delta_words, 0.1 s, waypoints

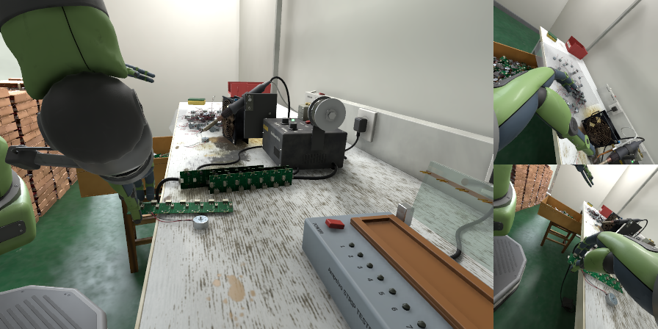R -166 242 404, -5 97 24, -12 -24 96, 38, tips 19 57 144, 23 110 144, 6 110 144. L -318 50 945, 96 29 -2, 2 -12 -99, 118, tips 15 27 141, 23 -110 144, 6 -110 144. Camera 246, 1 33 94, 100 -2 0

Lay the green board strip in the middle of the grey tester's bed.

R right 1 down 5 away 2 cw 2 tipleft 1 open 1t500500500i500500500m499500501 L right 0 tipaway 0
